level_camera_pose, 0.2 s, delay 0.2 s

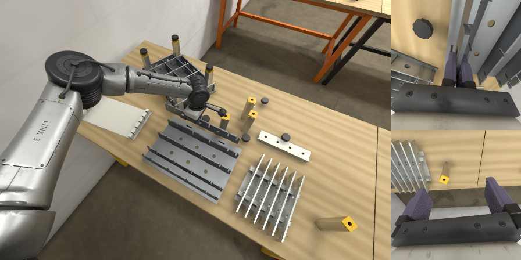R 539 394 53, 0 100 0, 92 0 -39, 94. L 3 596 393, -1 100 0, -49 0 -87, 5. Base. Head 23 60. Camera 705, 0 87 50, 100 0 0
R635599263500600500592500461094 L501649348499600500451500413005 B500500500 E500500

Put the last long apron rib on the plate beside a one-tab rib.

L507649346500600500451500413000
